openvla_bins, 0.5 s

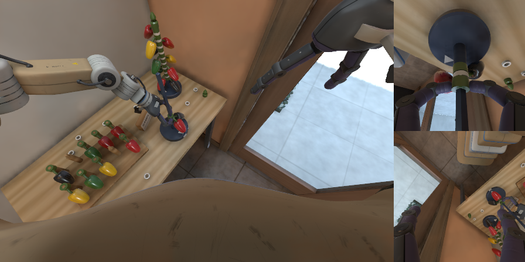R 186 -86 269, -1 31 95, -100 8 -4, 126, tips 0 -75 146, 0 74 147. L -111 -61 638, 49 34 80, -12 -88 45, 22, tips 0 21 129, 0 -17 130. Base. Camera 1437, 0 -45 -89

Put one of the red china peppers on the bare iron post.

128 128 128 128 128 128 255 128 128 128 128 128 128 128 128 128 128 128 128 80 128 134 129 128 117 129 128 128 128
